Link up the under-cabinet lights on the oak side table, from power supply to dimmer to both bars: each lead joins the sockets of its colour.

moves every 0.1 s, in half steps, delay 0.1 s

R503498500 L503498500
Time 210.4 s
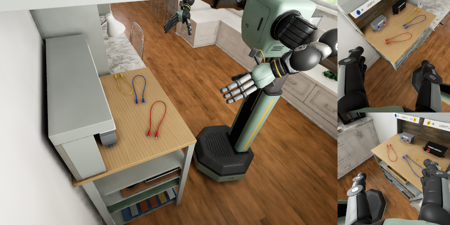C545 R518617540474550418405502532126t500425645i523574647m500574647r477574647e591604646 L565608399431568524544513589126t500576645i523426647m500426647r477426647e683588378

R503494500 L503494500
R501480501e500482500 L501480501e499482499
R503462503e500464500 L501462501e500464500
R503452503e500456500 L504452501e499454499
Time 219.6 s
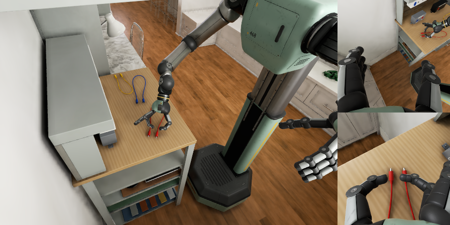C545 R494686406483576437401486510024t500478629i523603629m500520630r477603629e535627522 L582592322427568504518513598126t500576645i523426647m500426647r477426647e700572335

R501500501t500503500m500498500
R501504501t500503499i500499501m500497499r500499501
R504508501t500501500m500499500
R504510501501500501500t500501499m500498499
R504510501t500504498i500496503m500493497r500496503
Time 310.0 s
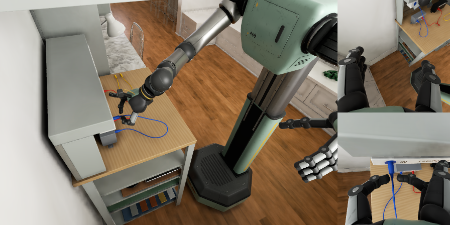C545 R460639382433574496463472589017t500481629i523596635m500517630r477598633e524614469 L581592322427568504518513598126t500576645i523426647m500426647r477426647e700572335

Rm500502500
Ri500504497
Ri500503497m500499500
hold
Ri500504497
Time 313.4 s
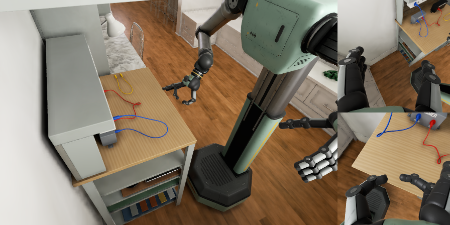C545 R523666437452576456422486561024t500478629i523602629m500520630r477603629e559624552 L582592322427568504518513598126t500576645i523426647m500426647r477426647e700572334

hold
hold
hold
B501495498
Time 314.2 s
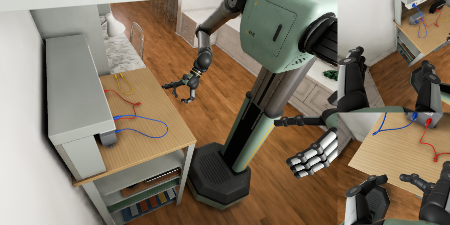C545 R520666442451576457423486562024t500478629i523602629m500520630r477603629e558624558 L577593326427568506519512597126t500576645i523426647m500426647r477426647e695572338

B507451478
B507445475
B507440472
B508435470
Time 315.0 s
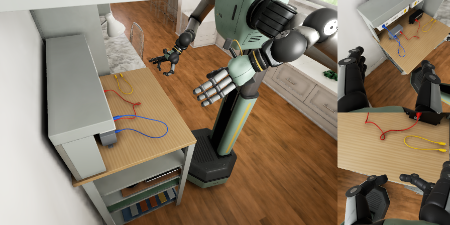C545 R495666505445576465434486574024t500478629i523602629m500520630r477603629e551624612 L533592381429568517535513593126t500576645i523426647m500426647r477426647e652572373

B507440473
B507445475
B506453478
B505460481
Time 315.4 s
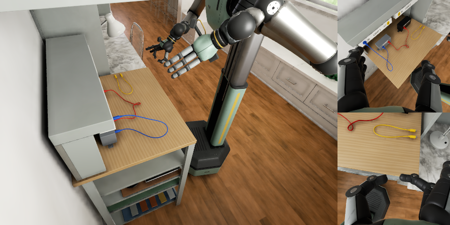C545 R486666540442576470440487579024t500478629i523602629m500520630r477603629e551624641 L513592413431568523542513590126t500576645i523426647m500426647r477426647e631572394

B504468485
B503478490
B502487494
hold
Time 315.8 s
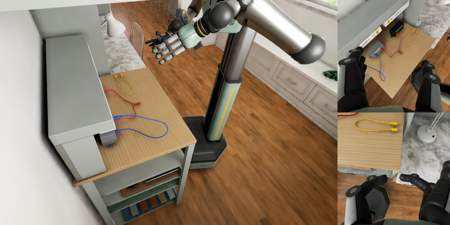C545 R483666559441576472444487582024t500478629i523602629m500520630r477603629e552624657 L504592431432568526546513588126t500576645i523426647m500426647r477426647e621572406

hold
hold
hold
hold
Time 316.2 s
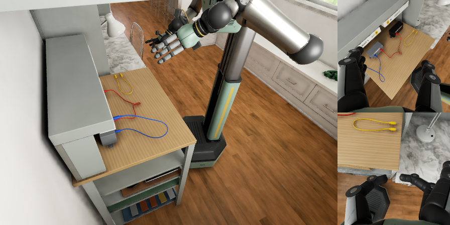C545 R483666559441576473445486582024t500478629i523602629m500520630r477603629e552624658 L504592431432568527547513588126t500576645i523426647m500426647r477426647e620572407

hold
Li500499500r500499500
Li500493497r500493497
Li500486493r500486493
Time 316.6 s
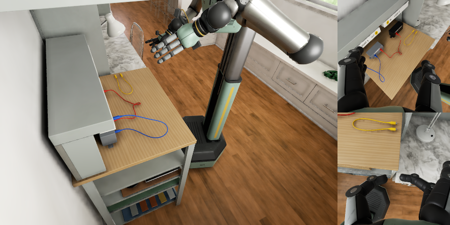C545 R483666559441576473445486582024t500478629i523602629m500520630r477603629e552624658 L503592432432568527547513587126t500576645i523426646m500426647r477426646e620572407

Li500482490r500482490
Li500480487r500480487
Li500485489r500485489
Li500490492r500490492
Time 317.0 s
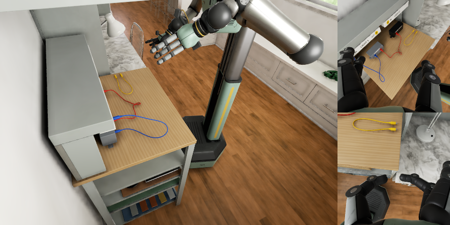C545 R483666559441576473445486582024t500478629i523602629m500520630r477603629e552624658 L503592431432568527547513587126t500576645i523408637m500426647r477408637e620572407

hold
hold
L503496503t500497500m500503500
L503492503t500494500m500506500e492510497
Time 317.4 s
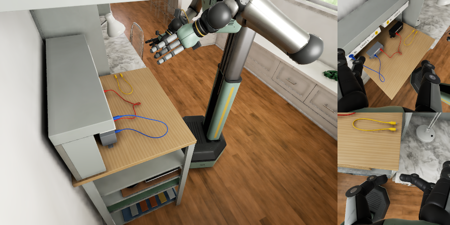C545 R483666559441576473445486582024t500478629i523602629m500520630r477603629e552624658 L503592431432568527547513588126t500576645i523398630m500426647r477398630e620572407

Lt500491500m500509500e492512497
Lt500490500m500510500
Lt500490500m500511500
Lt500492500m500511500
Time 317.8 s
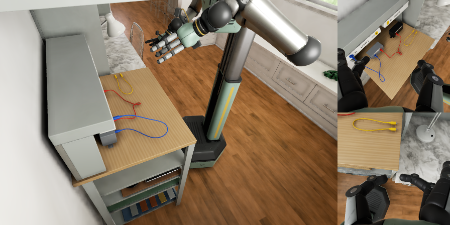C545 R483666559441576473445486582024t500478629i523602629m500520630r477603629e552624658 L503591431432568527547513588110t500565645i523398629m500437647r477398629e619574407

Lt500493500m500511500
Lt500494500m500511500
Lt500494499m500511498
L501498501t500493499m500511494
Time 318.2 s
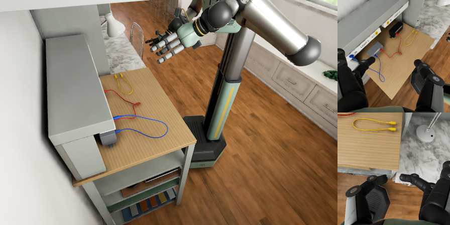C545 R483666559441576473445486582024t500478629i523602629m500520630r477603629e552624658 L503591431432568527547513588089t500557646i523398629m500451647r477398629e619574407

L499498501t500492499m500511490
L494496500497502500500t500491500m500511487
L487494498496502499500t500491497m500510489
L480492500494502500500t500491494m500510494
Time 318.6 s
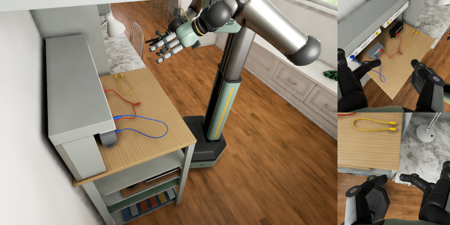C545 R483666559441576473445486582024t500478629i523602629m500520630r477603629e552624658 L502591431432569526547514587065t500549645i523398629m500466635r477398629e618573406

L475492500494504500500t500491491m500510498
L466492500493506499500t500491488m500506499
L460492502490506498500t500490489m500506500
L453490507490506498500t500490492m500505499
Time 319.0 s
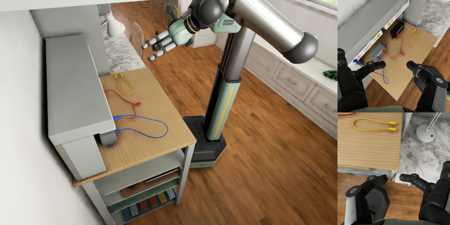C545 R483666559441576473445486582024t500478629i523602629m500520630r477603629e552624658 L495590430434571525551517585043t500536635i523398629m500476631r477398629e611569402

L448490509490506498500t500492497m500504500
L442494515489508500500t500493499
L433496520490510501500t500494500
L428498529492512500500t500498500
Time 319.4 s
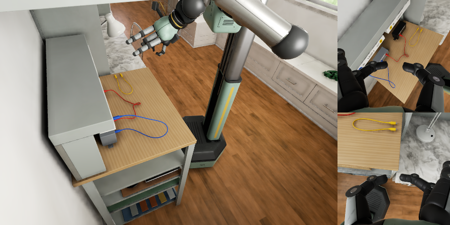C545 R483666559441576473445486582024t500478629i523602629m500520630r477603629e552624658 L483589432436573524556523580029t500527629i523398629m500480631r477398629e597563397

L425502537492512500500t500497499i500501501m500505498r500501501
L423506547492512500500t500499500i500499500m500499500r500499500
L422512557492512500500t500497500m500499500e395486502
L420516567494512500500e388498509
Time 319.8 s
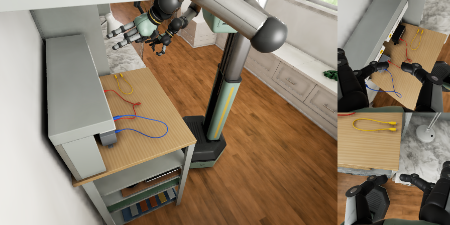C545 R483666559441576473445486582024t500478629i523602629m500520630r477603629e552624658 L465590440439575525563527572025t500524629i523397629m500482630r477397629e577557395

L421522574497512500500
L423528584497514500500
L430532591497514500500i500498498r500498498e391518531
L437534598500512500500e396528537
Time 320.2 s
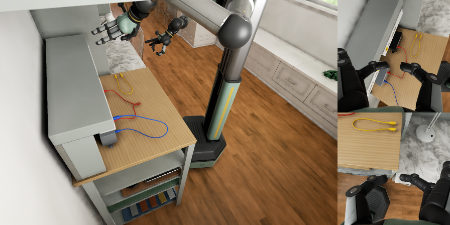C545 R483666559441576473445486582024t500478629i523602629m500520630r477603629e552624658 L447596457443576530571528565024t500522629i523399631m500480630r477399631e553557398

L444540605501512499500e402530546
L449542608503512497500e407534551
L458542608504512499500e415536556
L466544611504512499500e422540560
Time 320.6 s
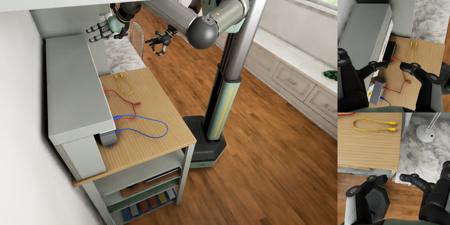C545 R482666559441576473445486582024t500478629i523602629m500520630r477603629e552624658 L435606480447577536577525558024t500522629i523399631m500480630r477399631e531563407

L475542606506510497500e434542559
L483540606506508497500e440544562
L489538600506508497500e448544562
L493536593506506497500e455542560
